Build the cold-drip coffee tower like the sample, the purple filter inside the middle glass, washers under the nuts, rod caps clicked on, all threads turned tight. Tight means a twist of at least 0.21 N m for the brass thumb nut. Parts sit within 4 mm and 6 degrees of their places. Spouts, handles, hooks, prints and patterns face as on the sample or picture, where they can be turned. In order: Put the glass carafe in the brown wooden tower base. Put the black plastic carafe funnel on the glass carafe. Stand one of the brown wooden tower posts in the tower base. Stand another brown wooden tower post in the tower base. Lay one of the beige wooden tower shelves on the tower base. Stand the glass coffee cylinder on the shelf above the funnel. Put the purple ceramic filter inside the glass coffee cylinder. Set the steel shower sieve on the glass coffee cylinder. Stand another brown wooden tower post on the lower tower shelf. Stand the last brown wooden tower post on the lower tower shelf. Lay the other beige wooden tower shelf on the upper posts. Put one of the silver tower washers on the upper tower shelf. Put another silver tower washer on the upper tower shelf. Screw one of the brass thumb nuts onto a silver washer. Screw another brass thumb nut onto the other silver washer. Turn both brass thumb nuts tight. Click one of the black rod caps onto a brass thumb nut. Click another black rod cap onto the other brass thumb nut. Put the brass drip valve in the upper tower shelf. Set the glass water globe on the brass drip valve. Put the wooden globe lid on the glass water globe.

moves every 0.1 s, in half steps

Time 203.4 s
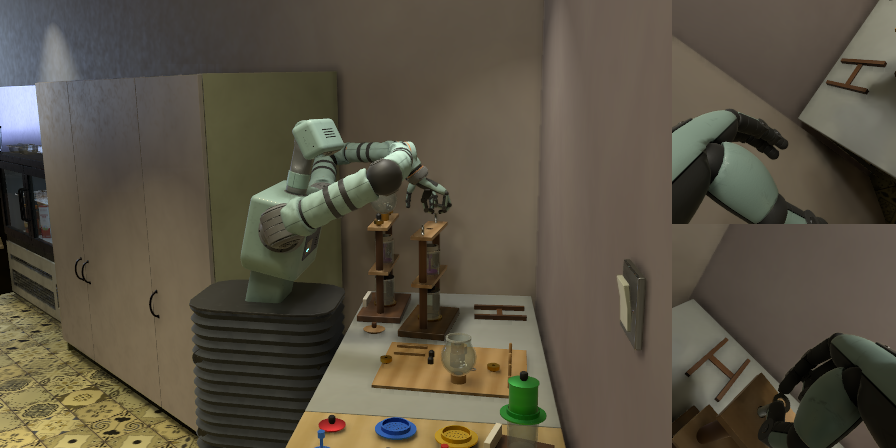C511 R572592759500600501598500478005t514526590i515549591m505537555e528554691 L569599837500600500410500543069t513501604i518420605m503421605e491562893

R496496499
hold
R496498499
R496500499
hold
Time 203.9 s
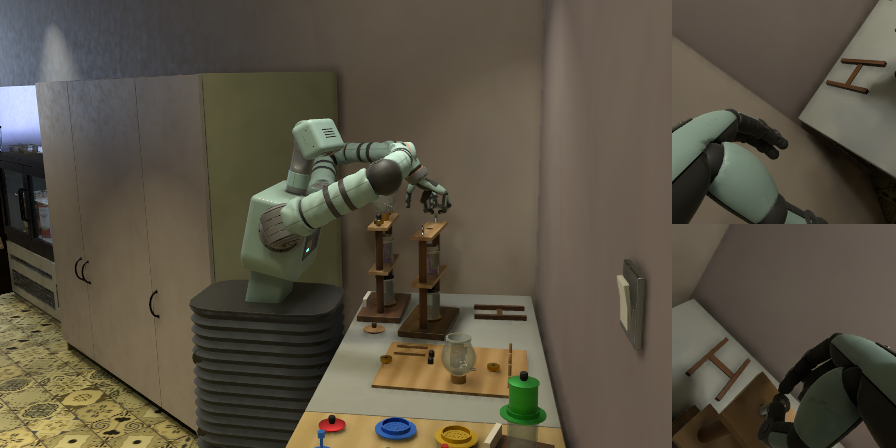C511 R571593759500600500598500478005t514526590i515549591m505537555e528554691 L569599837500600500410500543069t513501604i518420605m503421605e491562893

R498500498502500500500
R496500499508500499500
R495498497514500498500
R497498496518500497500
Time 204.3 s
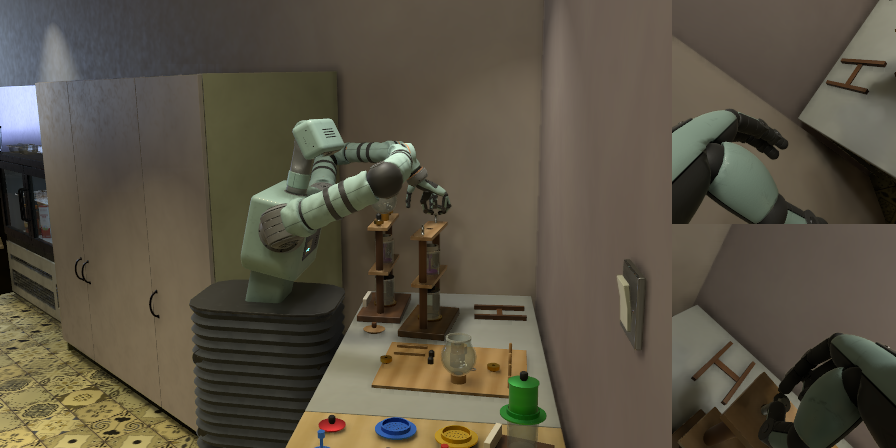C511 R571593759502600508598500478004t514526590i515549591m505537555e528556689 L569599837500600500410500543069t513501604i518420605m503421605e491562893

R497500496517500495500
R496512499511500496500e507528482
R498522498
R498524498
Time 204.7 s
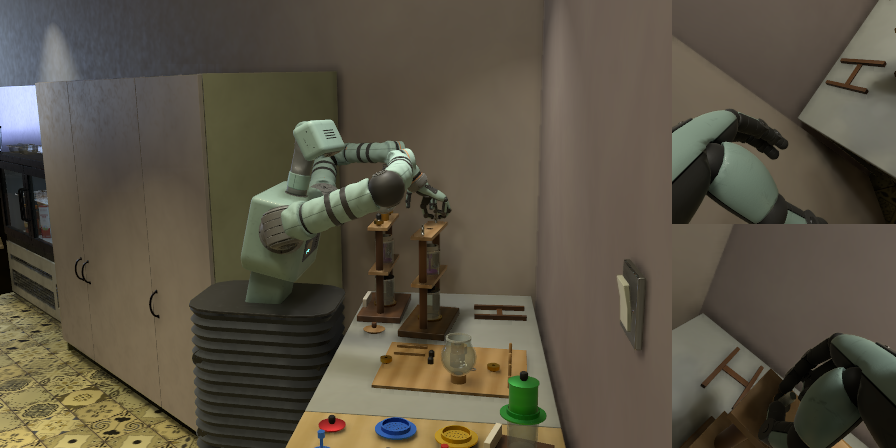C511 R571597759504599515598500478004t514526590i515550591m505537555e529561685 L569599837500600500410500543069t513501604i518420605m503421605e491562893

R496516499
R496506499
hold
Rt500502500m500500501
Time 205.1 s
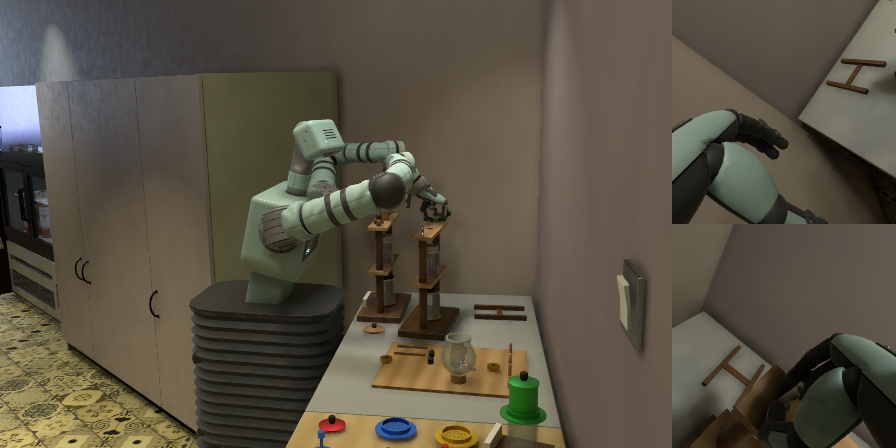C511 R571599759504599515598500478004t514526590i515550591m505537555e529562685 L569599837500600500410500543069t513501604i518420605m503421605e491562893

Rm500500502
Ri500498499m500500501
Rt500501500i500499500
R498496498t500499499i500501500m500500499
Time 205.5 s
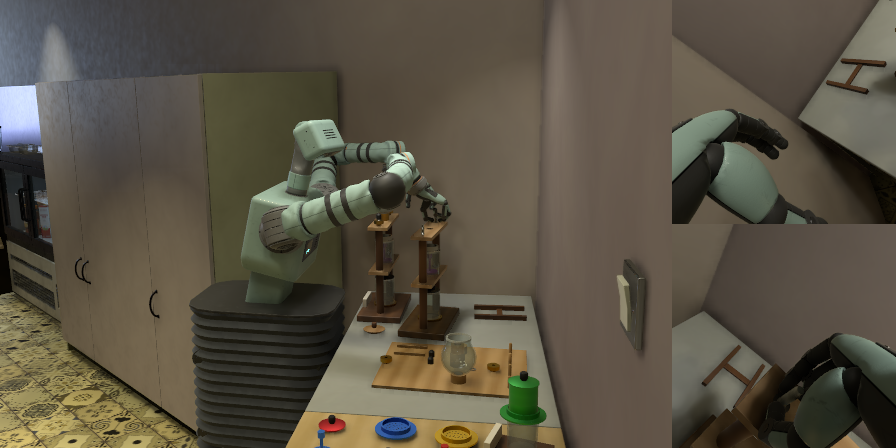C511 R571599759504599515598500478004t515526591i515549592m505537556e529562685 L569599837500600500410500543069t513501604i518420605m503421605e491562893

R498494498t500498499i500502500
R498492498t500497500i500503500
R496478501t500497500i500503500
R496464501t499494500i499507500m500500501
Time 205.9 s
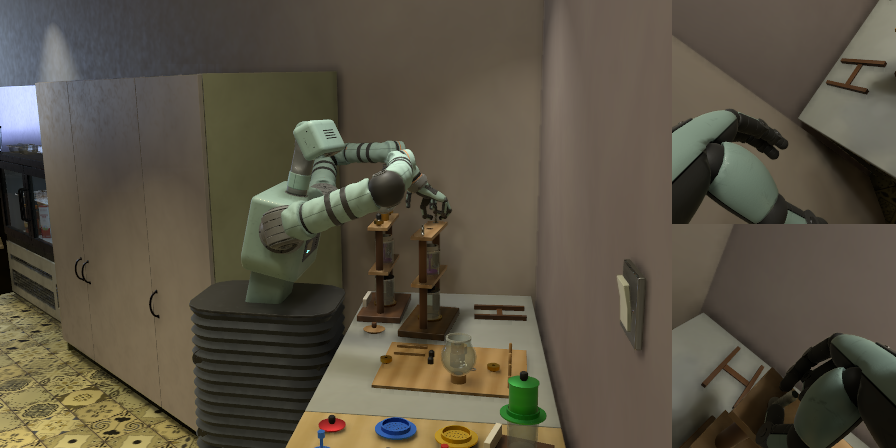C511 R571596759504599515598500478009t514523590i515553591m505537555e529561685 L569599837500600500410500543069t513501604i518420605m503421605e491562893

R498452498t500497500m500500504
R499446494500502500500m500500505
R501454484498506500500m500500505
R505468473498510500500
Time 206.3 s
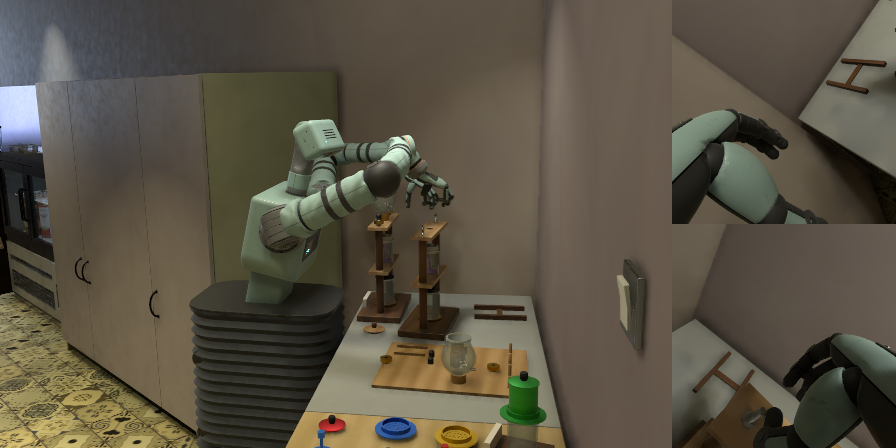C511 R572586757504599514597500475014t514521590i514558591m505537560e526555686 L569599837500600500410500543069t513501604i518420605m503421605e491562893

R512484453496514501500m500500502
R517496434496516501500
R518510418496520503500m500500501e488514457
R518522405494524503500e488520453
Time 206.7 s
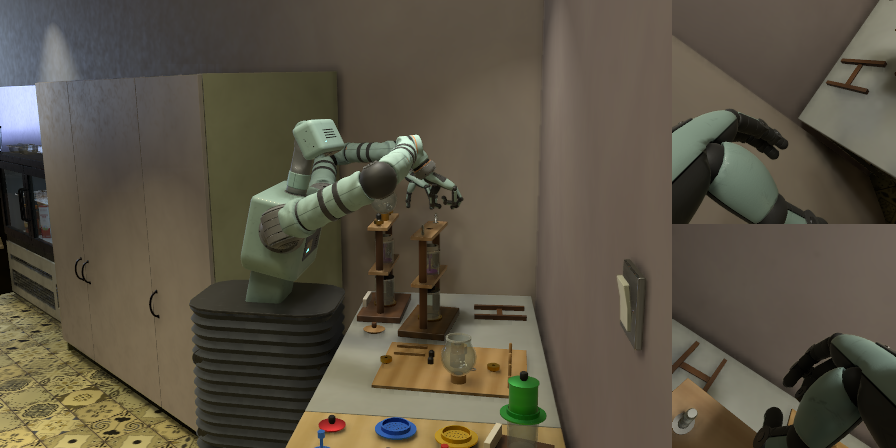C511 R576587742504599510593500462014t514521590i514558591m505537562e523554679 L569599837500600500410500543069t513501604i518420605m503421605e491562893

R517532401492526501500
R515538402492526501500
R513540404494526503500
R512544406494526503500
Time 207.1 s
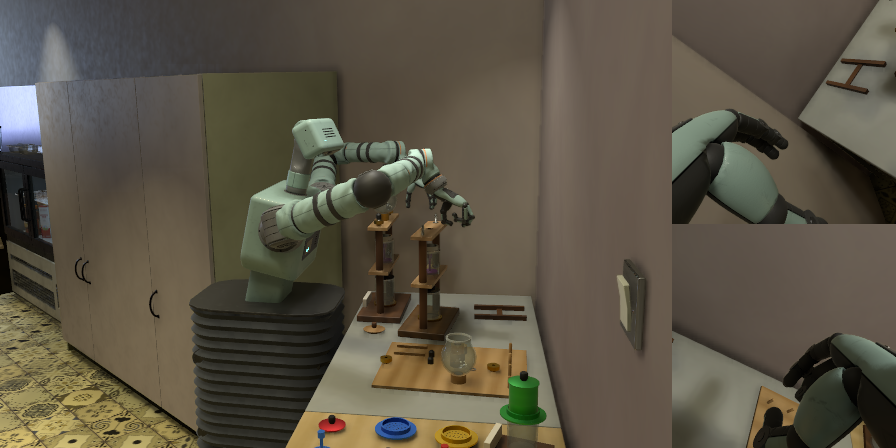C511 R580596720503600505583500445014t514521590i514558591m505537562e519558669 L569599837500600500410500543069t513501604i518420605m503421605e491561893

R508548407494526503500
R506550408495526505500
R504552408495526505500
R502554410494526503500e489534472
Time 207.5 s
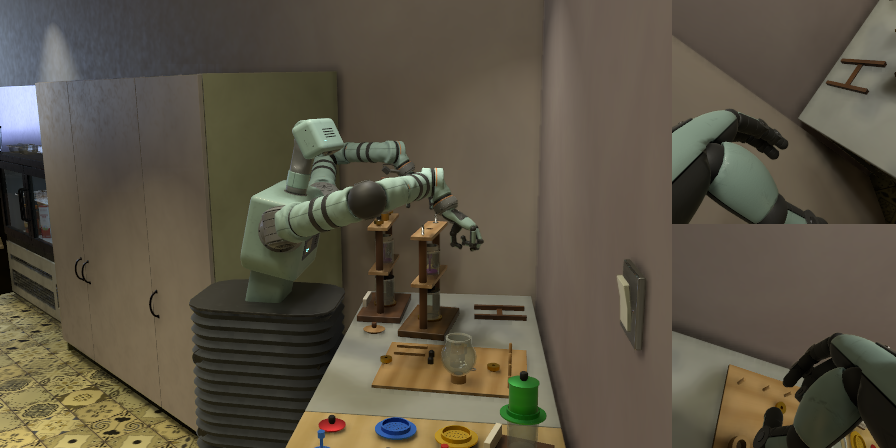C511 R582608700501600501571500429014t514521590i514558591m505537562e515563661 L569599837500600500410500543069t513501604i518420605m503421605e490561893

R501558413494526503500e489538472
R499560413495526505500
R497560415495526505500
R495562416497526505500
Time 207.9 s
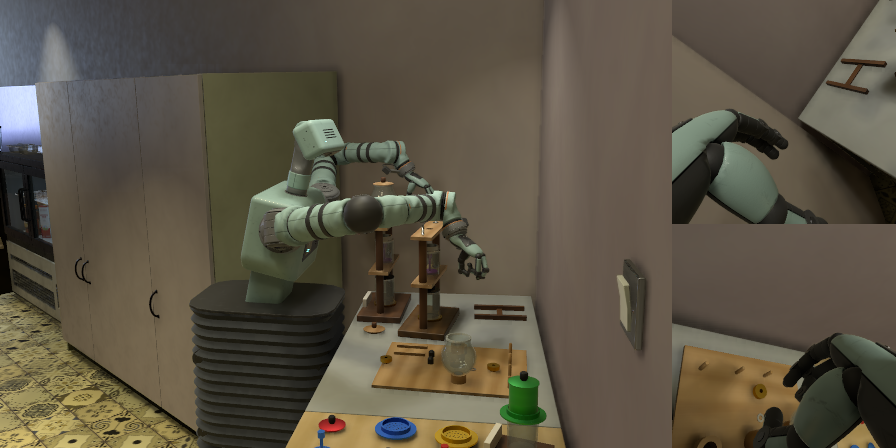C511 R583622681497600498556500417014t514521590i514558591m505537562e512571655 L569599837500600500410500543069t513501604i518420605m503421605e490562893

R491566418497526505500
R490568421497524505500
R491572424497524505500
R489574429497526505500
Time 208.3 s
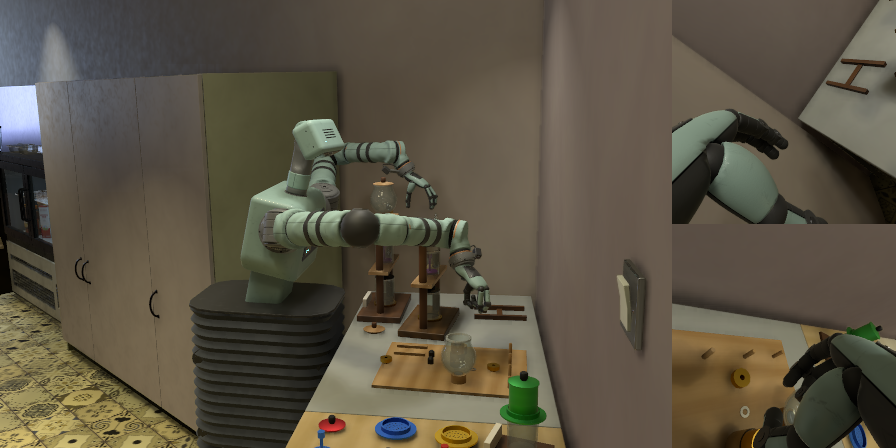C511 R581638664492600497538501408014t514521590i514558591m505537562e510578651 L569599837500600500410500543069t513501604i518420605m503421605e490562893

R486578433497526507500
R487578441497524507500
R488570455497522505500
R490560469498516502500
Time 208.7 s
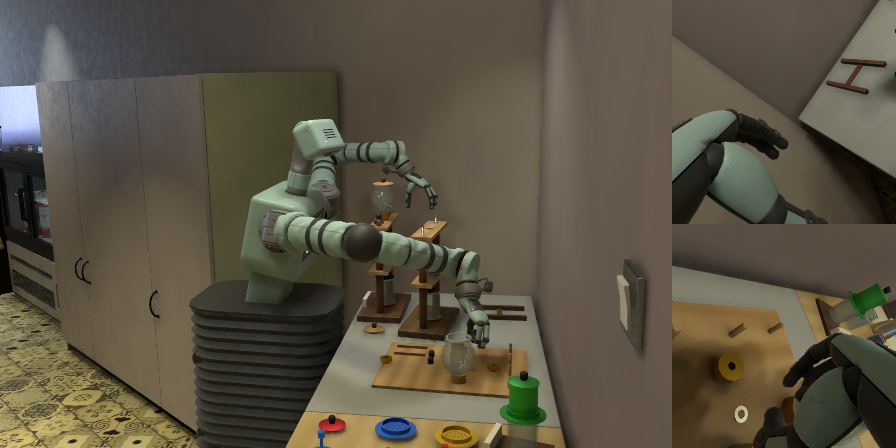C511 R579653653487599497523500403014t514521590i514558591m505537562e512587651 L569599837500600500410500543069t513501604i518420605m503421605e490562893

R493548485498510500500
R495534497498506500500
R498514500
R498502500
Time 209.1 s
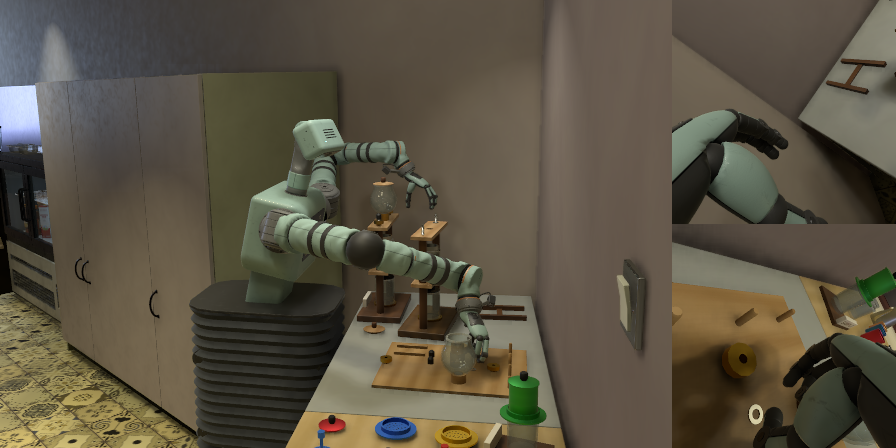C511 R579662651486599497518500402014t514521590i514558591m505537562e513591653 L569599837500600500410500543069t513501604i518420605m503421605e490562893

R498498500
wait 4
R498496502
hold
hold
hold
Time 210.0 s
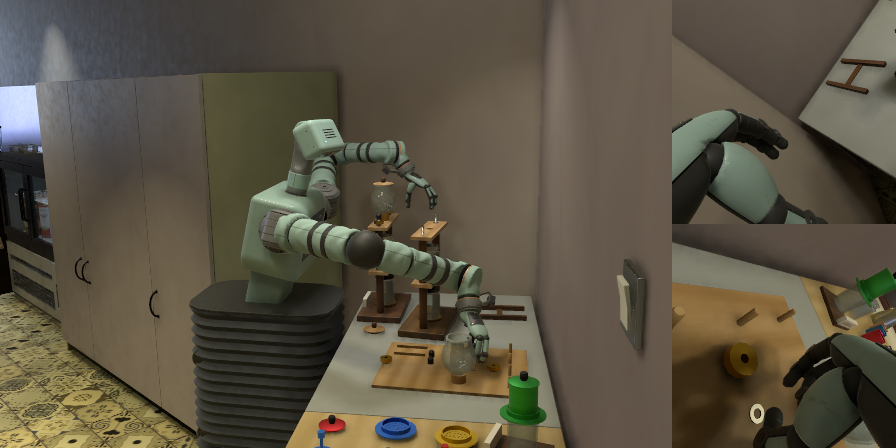C511 R579662651486599497518500402014t514521590i514558591m505537562e513591653 L569599837500600500410500543069t513501604i518420605m503421605e490562893

R496504503500506502500
R495512505501512504500
R495520505501512504500
R496524503501510504500
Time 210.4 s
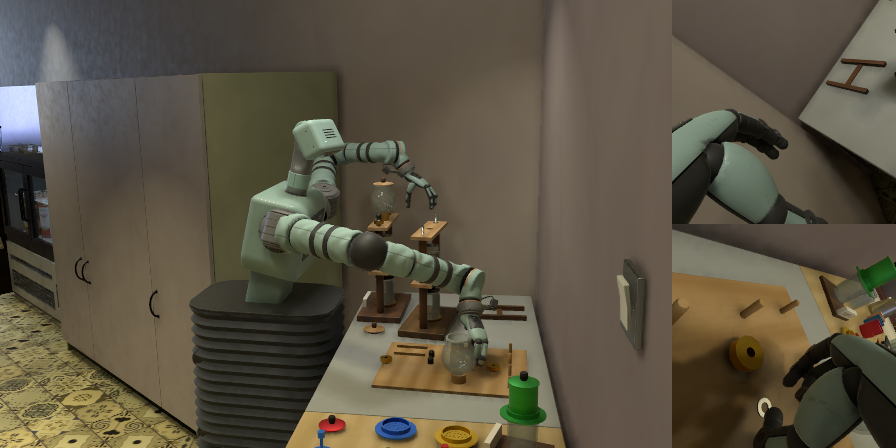C511 R578665652484599499511500401014t514521590i514558591m505537562e515593655 L569599837500600500410500543069t513501604i518420605m503421605e490562893

R496520501
R496516501
hold
R498500500
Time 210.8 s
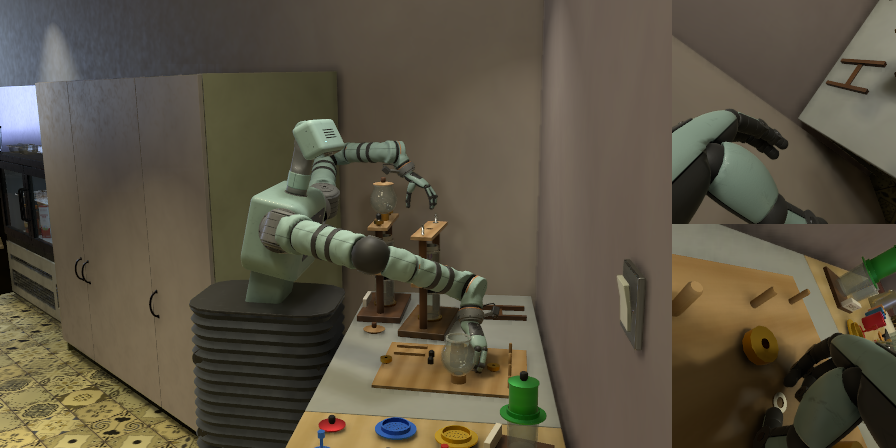C511 R578668652483599499509500400014t514521590i514558591m505537562e516596656 L569599837500600500410500543069t513501604i518420605m503421605e490562893

hold
hold
Rt500505501i500496501
hold
Rt500504500i500496501
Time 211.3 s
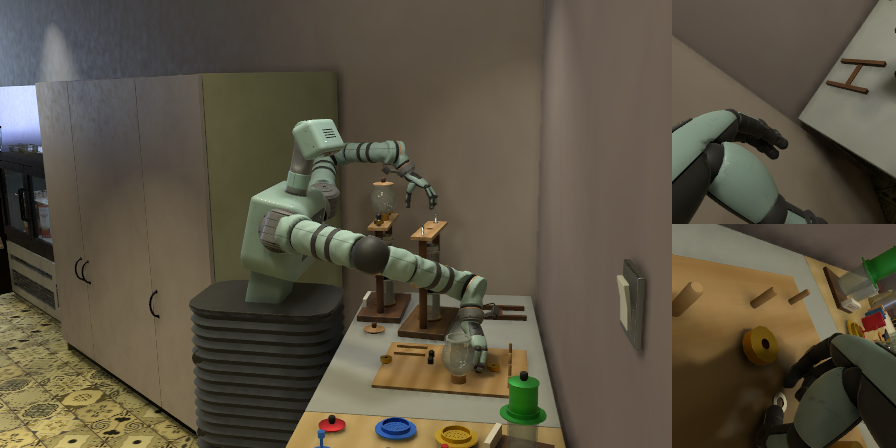C511 R578668652483599499509500400010t514524591i514556591m505537562e517596656 L569599837500600500410500543069t513501604i518420605m503421605e491562893

Ri500495501
hold
Rt500501500i500495500
Rt500502500i500495500
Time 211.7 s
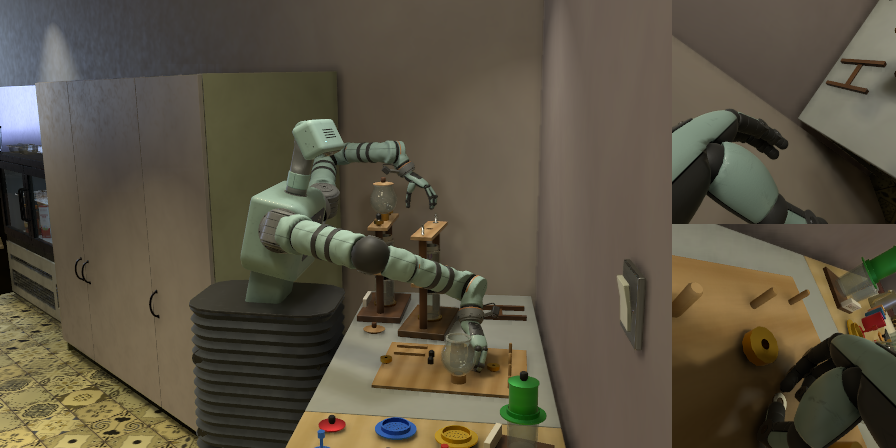C511 R578668652483599499509500400005t514526590i515551591m505537562e517596656 L569599837500600500410500543069t513501604i518420605m503421605e491562893

Rt500502500i500495500
Rt500498499i500500501
Rt500501499i500498499m500500499
Rm500500497
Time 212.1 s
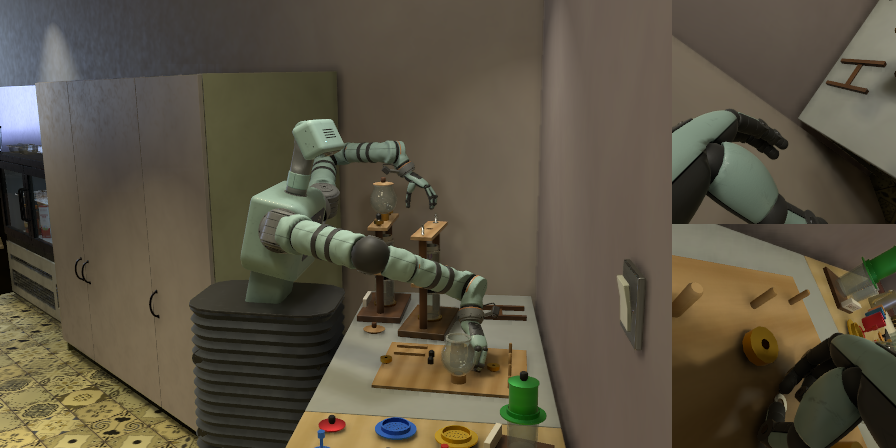C511 R578668652483599499509500400005t514526590i515549591m505537562e517596656 L569599837500600500410500543069t513501604i518420605m503421605e491562893

Rt501503499i501497499
Rm500500497
Rm500500497
hold
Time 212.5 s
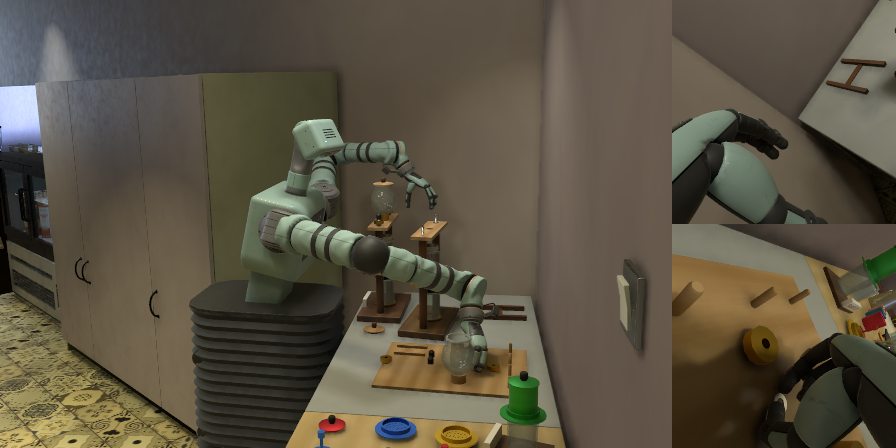C511 R578668652483599499509500400004t515526590i516549591m505537558e517596656 L569599837500600500410500543069t513501604i518420605m503421605e491562893

R500494500t500503499m500500498
R502482502
R505462503500496500500t500503499i500498499m500500499
R507444507500492500500i500498500m500500499
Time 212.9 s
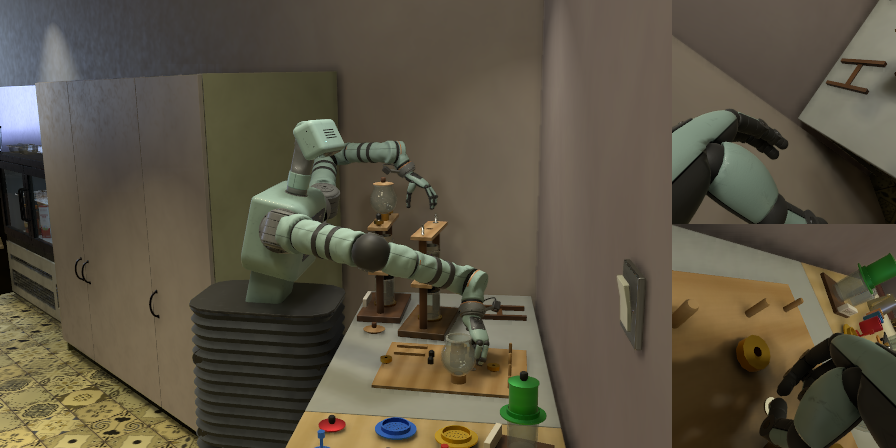C511 R579665653483598499510501401000t515529589i516546590m505537556e516594656 L570599837500600500410500543069t513501604i518420605m503421605e490562893

R508432513500488500500t500503501i500497501m500500506
R502452512500490500500t500503501
R499480504t500504501i500497501
Rt500504500
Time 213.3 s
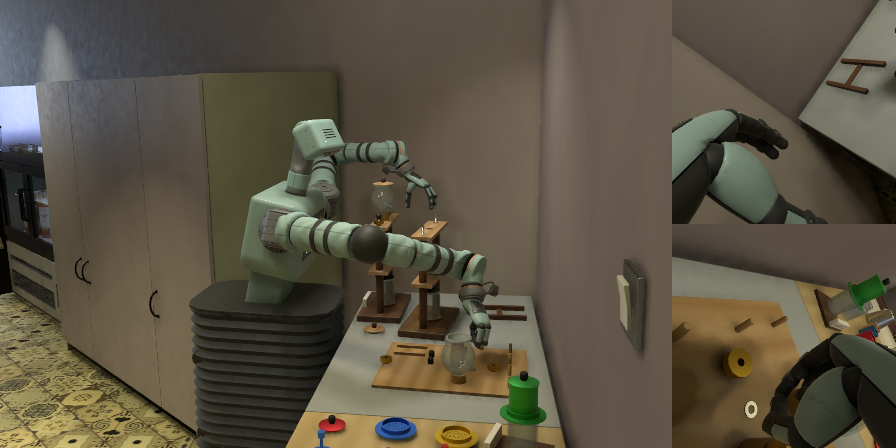C511 R580655655483599498516500401000t515533590i516543592m505537562e516589655 L569599837500600500410500543069t513501604i518420605m503421605e490562893

Rt500504500
Rt500500499
Rt500502499i500497498m500500499
R495506497500502500500m500500497
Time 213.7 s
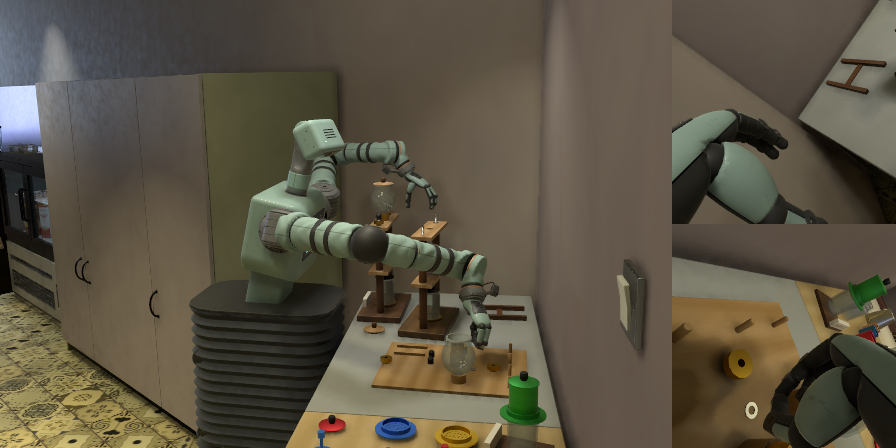C511 R580656655483598498516501401000t515533590i516543592m505537561e516589655 L569599837500600500410500543069t513501604i518420605m503421605e490562893

R493518493500504500500i501497498
R490528492500506500500m500500497
R488532492500508500500
R490532492500508498500
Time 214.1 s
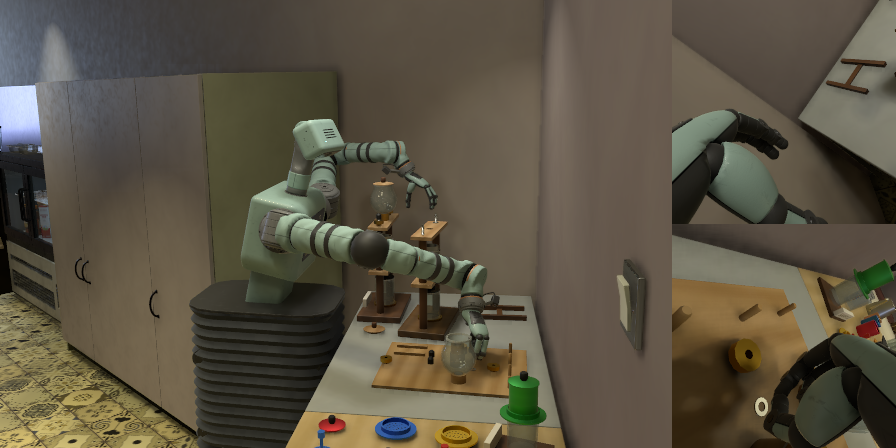C511 R579662653483598498511500401000t514534590i517543591m506537558e516592655 L569599837500600500410500543069t513501604i518420605m503421605e490562893

R493528493500506498500
R493524495
R496516499
R498510500
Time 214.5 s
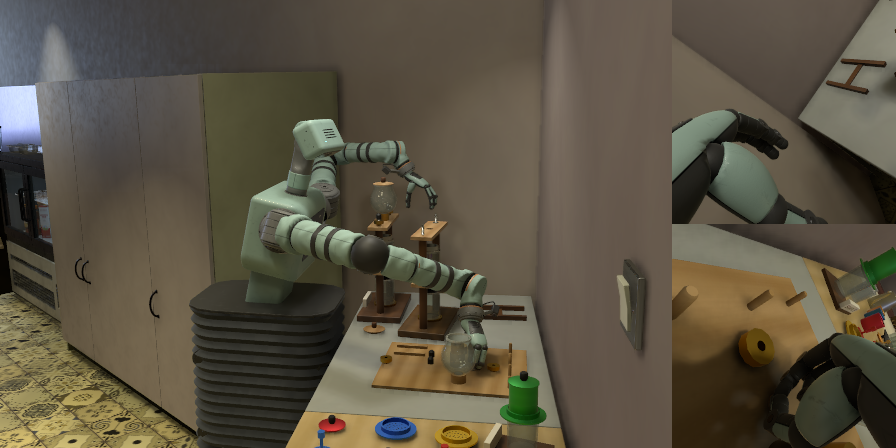C511 R578668652483599499509500400000t514534590i517543591m506537558e516595656 L569599837500600500410500543069t513501604i518420605m503421605e490562893

R500504502
R505500503500500498500t500501499i500498499
R507498505499502496500t501503498i500497498m500500499
R507498507501502492500
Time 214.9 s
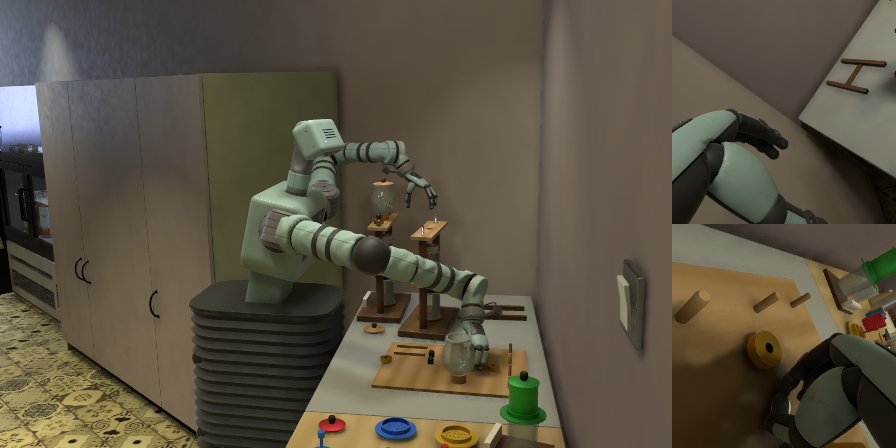C511 R579668653484599499509500400000t514533590i516542591m506537558e517596657 L569599837500600500410500543069t513501604i518420605m503421605e490562893

R510496508500502490500t501503499m500500498
R505490507500502490500
R503484506502500487500
R498480502501500486500
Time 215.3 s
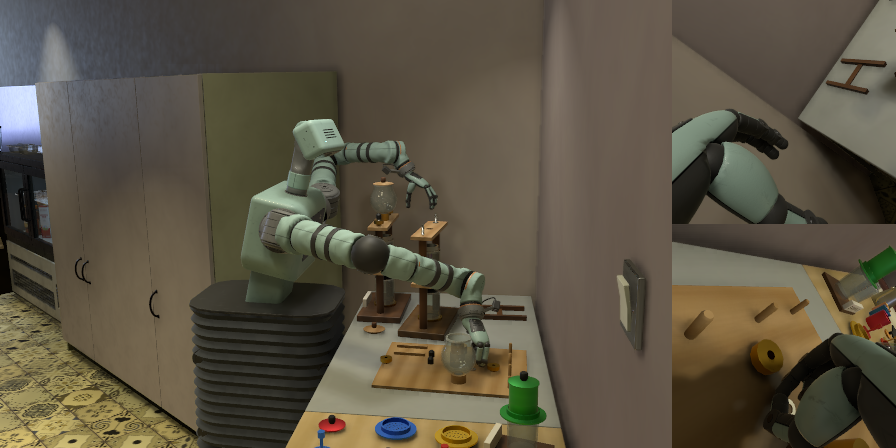C511 R581666655494600500508500400000t515534590i516542591m506537556e516595656 L569599837500600500410500543069t513501604i518420605m503421605e490562893

R496478501501500486500
R496482499502500489500
R498490500501500496500t500502499i500498499
Rm500500501
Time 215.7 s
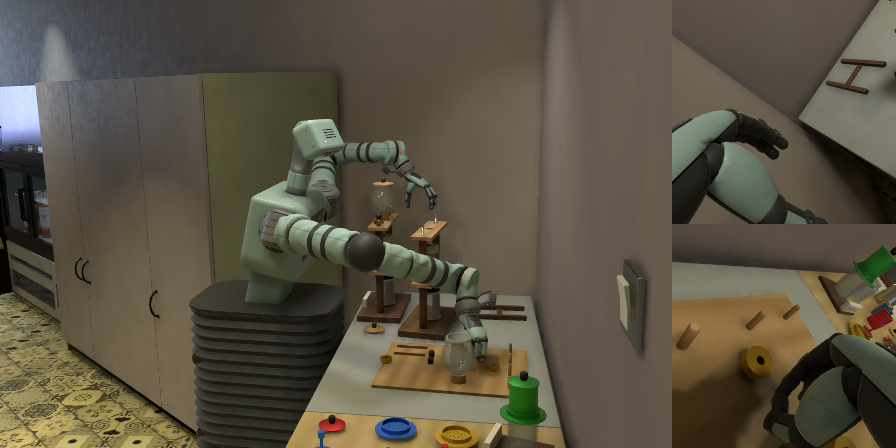C511 R581664655500600500508500400000t515534590i516542591m506537556e514593653 L569599837500600500410500543069t513501604i518420605m503421605e490562893

Rt500501499
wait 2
R498498498
R497498496
Rm500500501
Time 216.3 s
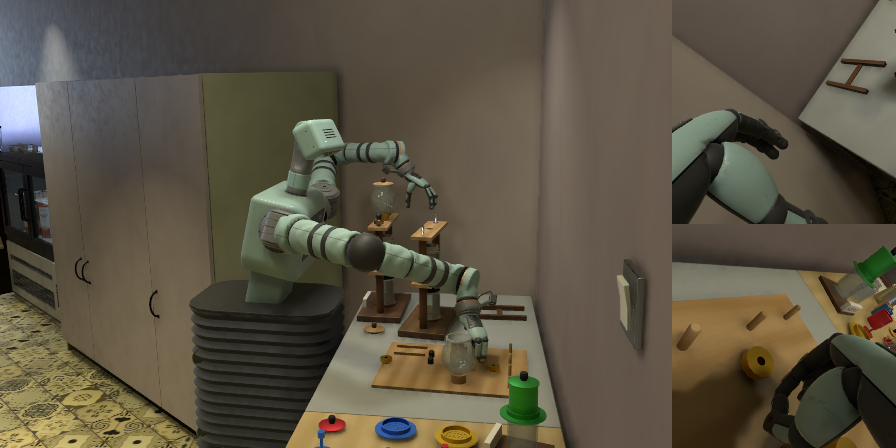C511 R581664654500600500508500400000t514533590i516542591m506537556e514593653 L569599837500600500410500543069t513501604i518420605m503421605e490562893

hold
hold
R493498497499500504500i500499499
R489498494498498511500t500497500i500504500m500500502
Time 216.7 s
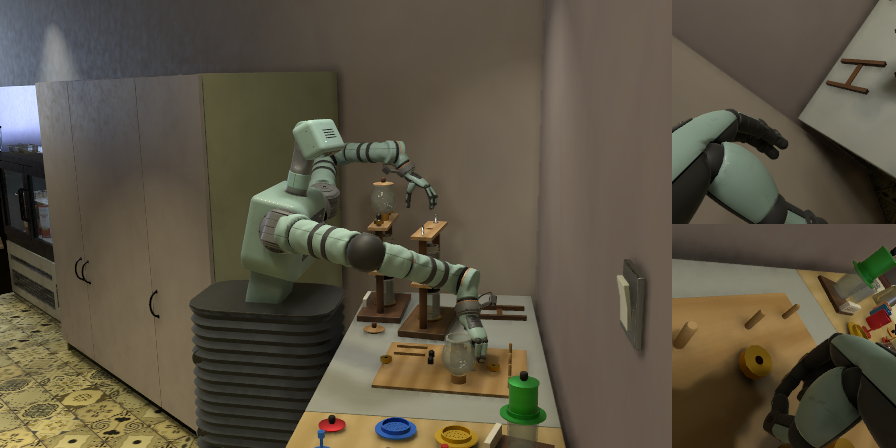C511 R581664654497600500508500400000t514533590i516543591m506537557e514593653 L569599837500600500410500543069t513501604i518420605m503421605e490562893

R486500492499498514500t500490502i499512501m500501503
R488502492499498514500t500487502i498515501
R489506494500498512500i498512500m499500504
R491512496499498508500t500495500i499506500
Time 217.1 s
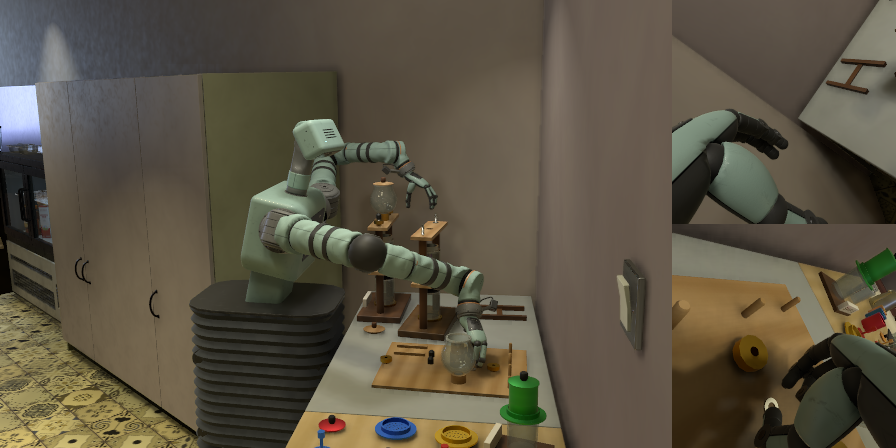C511 R578666652488599499510500400014t514521592i514557592m505537562e515594654 L569599837500600500410500543069t513501604i518420605m503421605e490562893

R493516497t500499499m500499502
R496514499
R498508498
hold
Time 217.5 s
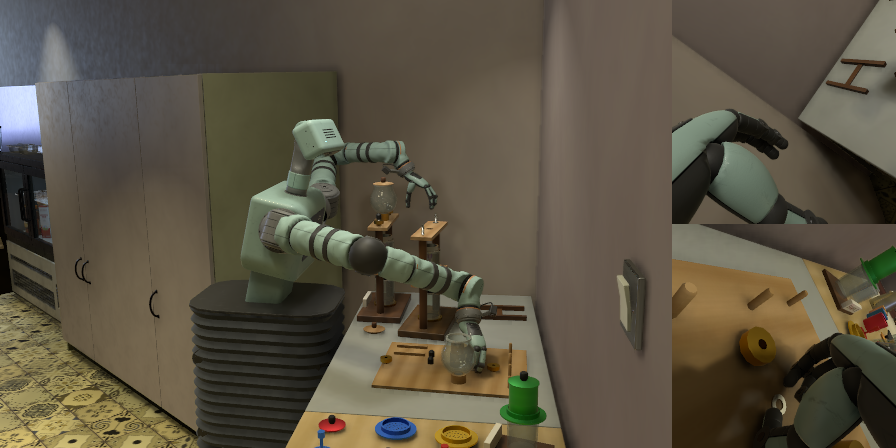C511 R578668652487599498510500401014t514521591i514558591m505536563e515596655 L569599837500600500410500543069t513501604i518420605m503421605e490562893

hold
hold
Rt500505500i500495501
hold
R498502500
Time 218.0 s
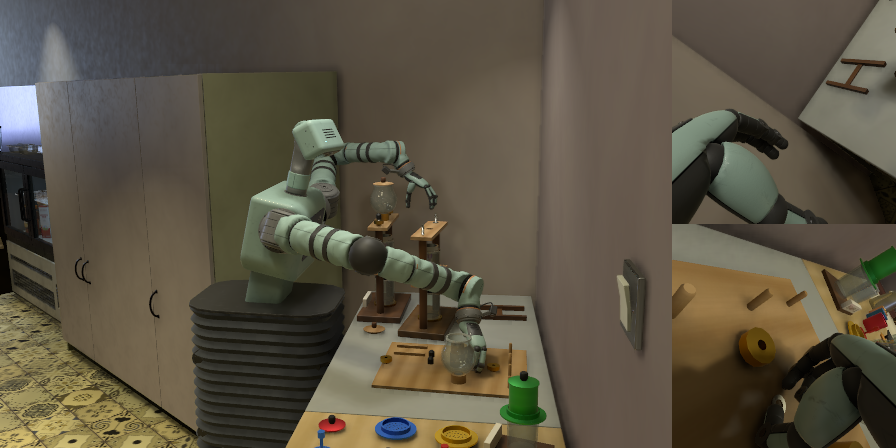C511 R578668652487599498510499401008t514525591i515555592m505536563e515596655 L569599837500600500410500543069t513501604i518420605m503421605e491562893

Ri500495500
R498502502t500501500i500495500
Rt500502500
Rt500502500i500496501
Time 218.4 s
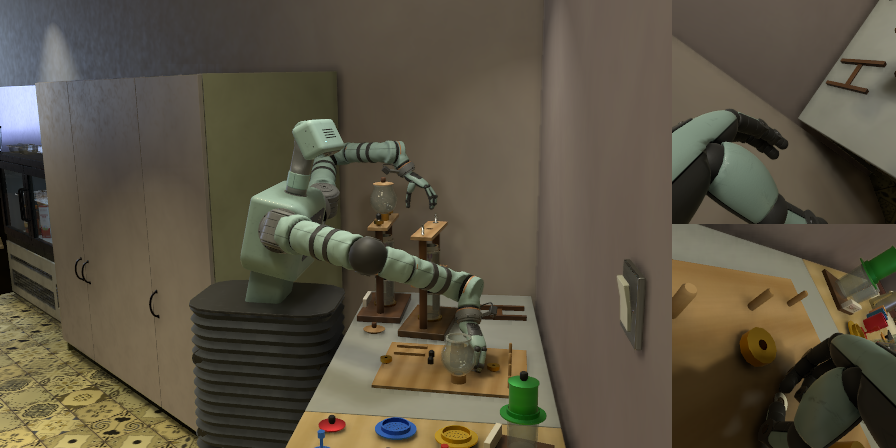C511 R578668652487599498510499401004t514527591i515550591m505536563e515596655 L569599837500600500410500543069t513501604i518420605m503421605e491562893

Rt500503500i500498501
R500502502t500500499i500499499m500500499
R501502504502500498500t501501498i501498498m500500497
R505502505501500494500
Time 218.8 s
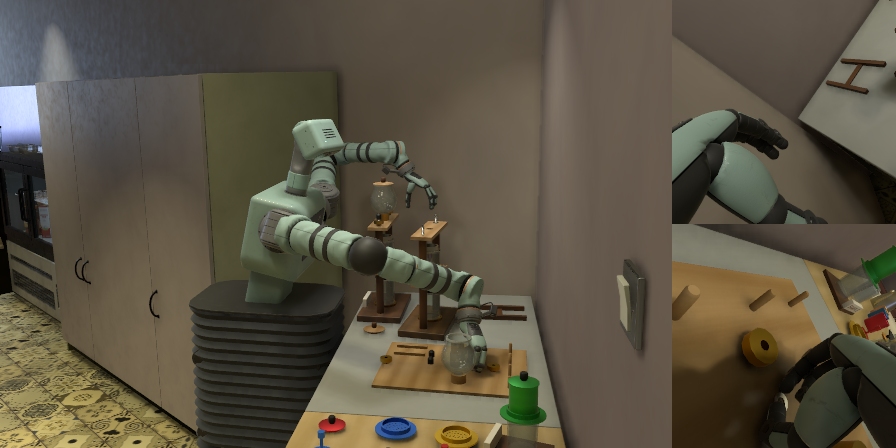C511 R578669652488599499510500400004t514526590i516550590m505536561e515596655 L569599837500600500410500543069t513501604i518420605m503421605e491562893

R507500507500500490500t501503499i500496500m500500497
R507498507502500487500i500497500m500500497
R505498507503500485500
R503500506502500487500
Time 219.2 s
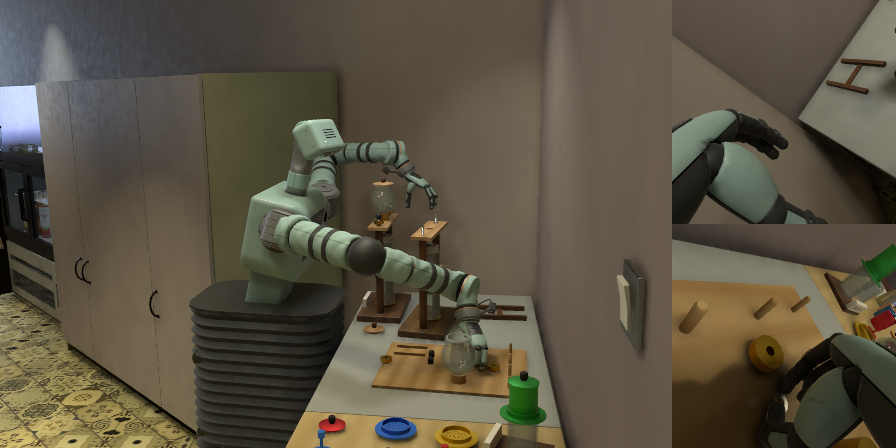C511 R581668654498600500510500400004t514526590i515549591m506536557e514596654 L569599837500600500410500543069t513501604i518420605m503421605e491562893

R503500504501500492500m500500498
hold
hold
hold
R498500500498500498500
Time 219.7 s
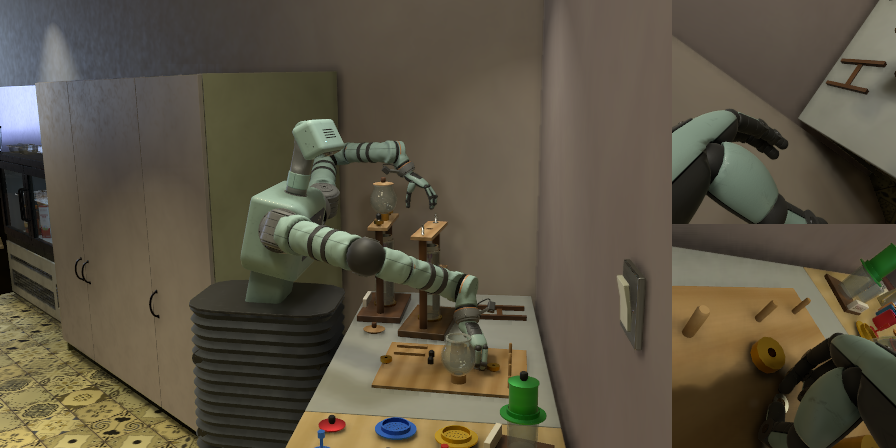C511 R581668654500600499510499400004t514526590i515549591m506536556e514596653 L569599837500600500410500543069t513501604i518420605m503421605e491562893

R498502500493500497500
hold
hold
R498490500
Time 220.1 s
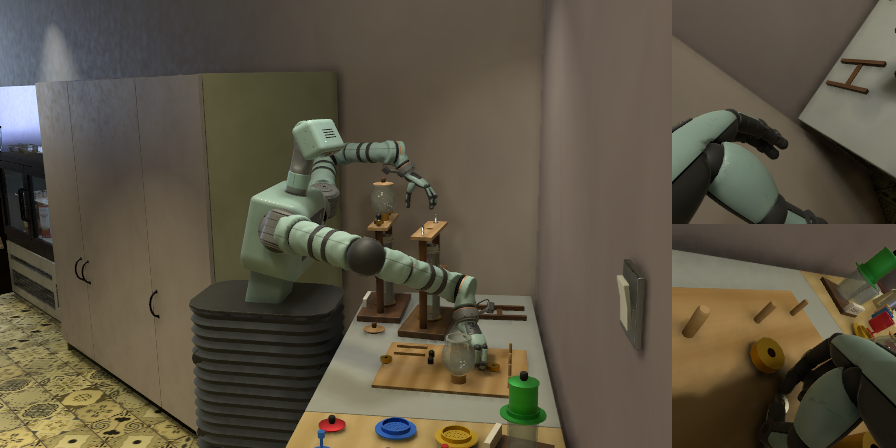C511 R581668654501600496510496401004t514526590i515549591m506536556e514596653 L569599837500600500410500543069t513501604i518420605m503421605e491562893

R498476500
R498458502500494500500i500498500m500501500
R497442509500488500500t500502500i500498500
R496442513500488500500t500503501i500497501m500500507
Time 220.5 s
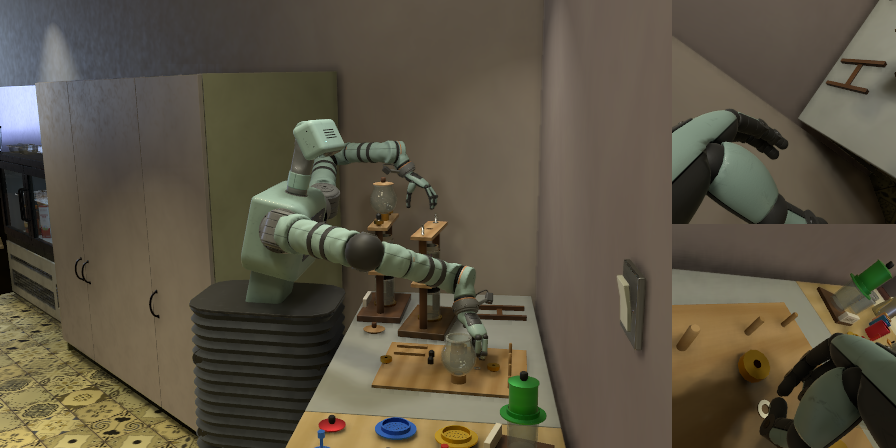C511 R581661655501600496514496401000t515529589i516546591m506537556e512591652 L569599837500600500410500543069t513501604i518420605m503421605e490562893

R497466509500492500500t500504501i500497501
Rt500504501i501497501
Rt500504501i500498500
R498500498t500496500i499506500
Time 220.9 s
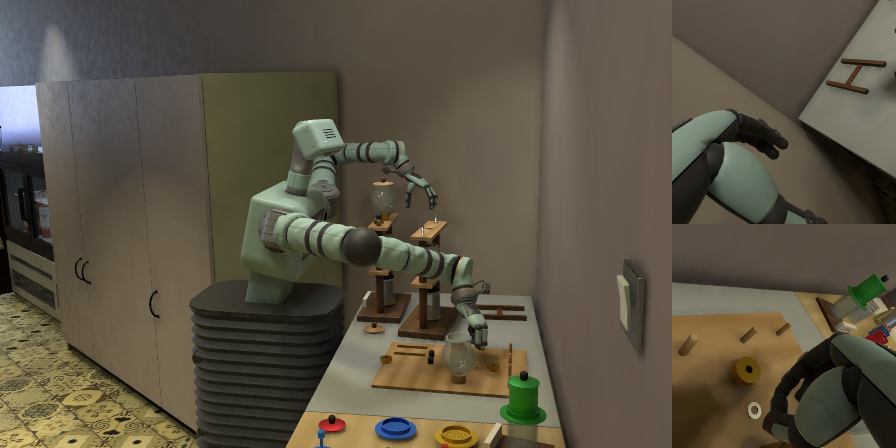C511 R581657656501600496518496402000t515533591i516543592m506537562e511589651 L569599837500600500410500543069t513501604i518420605m503421605e491562893

R497508494502500500500t499490500i498512500
R496520489504500501500t499487500i498514499
R496528487506500501500i499509500
R496530489504500501500t500495500
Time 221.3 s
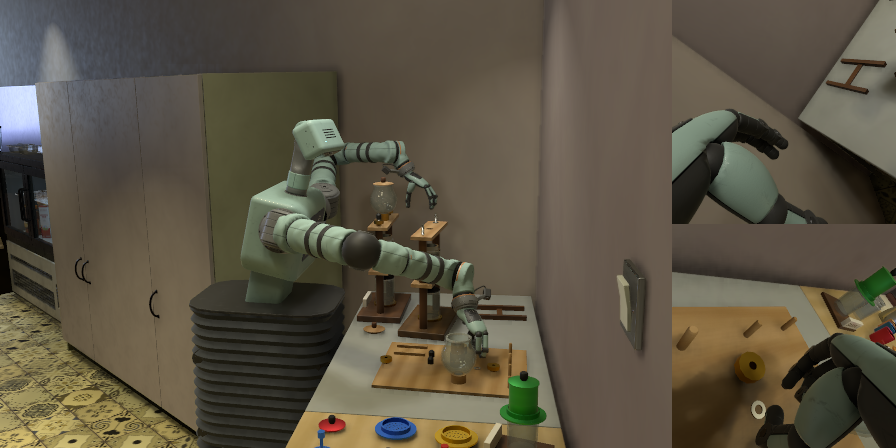C511 R581661654501600499518499402012t514522591i514557591m506537563e511592650 L569599837500600500410500543069t513501604i518420605m503421605e490562893

R497530494
R500528500
R498522500
R498514500
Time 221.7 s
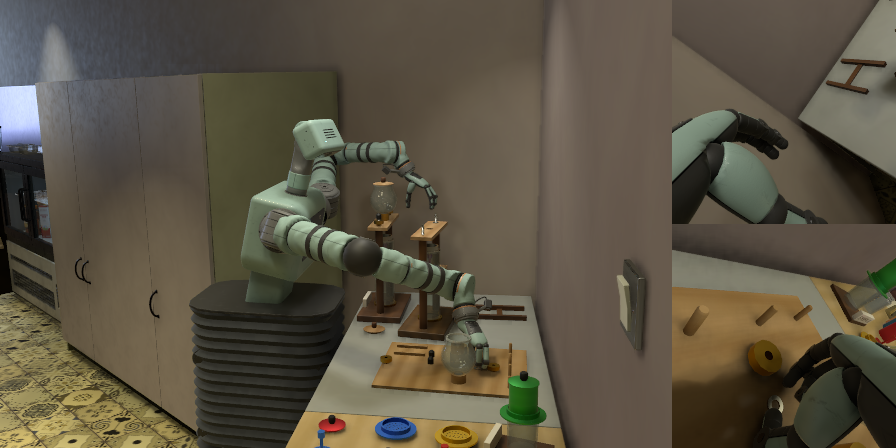C511 R581668653500600500518500402014t514520591i514558592m506537563e511595651 L569599837500600500410500543069t513501604i518420605m503421605e490562893

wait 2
Ri500501500
hold
Rt500504500i500496500
Rt500505500
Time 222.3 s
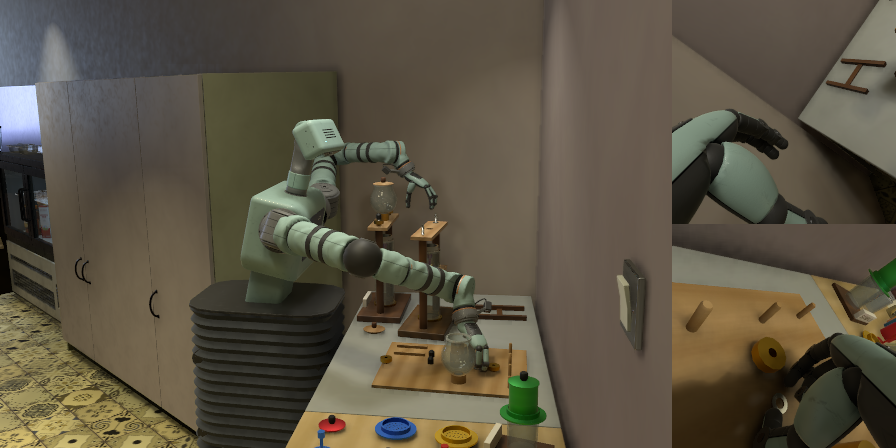C511 R581668653500600500518500402014t514521591i514557591m506537563e512596651 L569599837500600500410500543069t513501604i518420605m503421605e491562893

R498500502i500495501
Ri500495501
hold
Rt501502500i501495500
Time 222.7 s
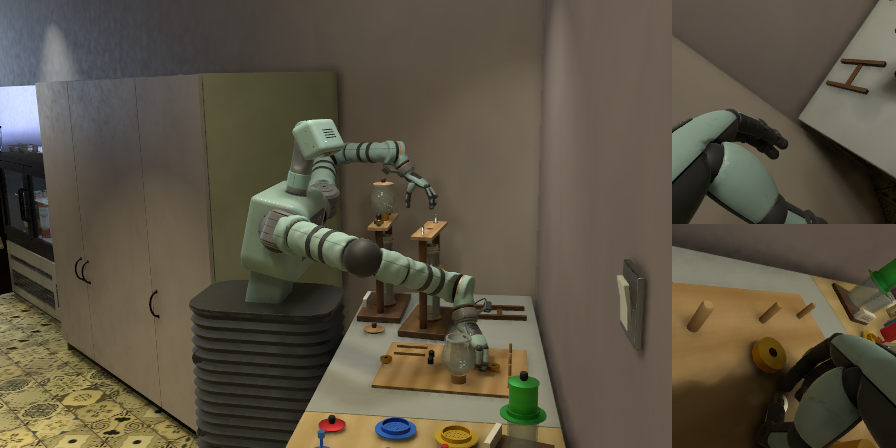C511 R581668654500600500518500402006t514525591i515551592m506537563e512596652 L569599837500600500410500543069t513501604i518420605m503421605e491562893

Rt501502500i501495500
Rt500503500i500495500
Rt500500499i500499499
R498496500t500502498i500498498m500500498
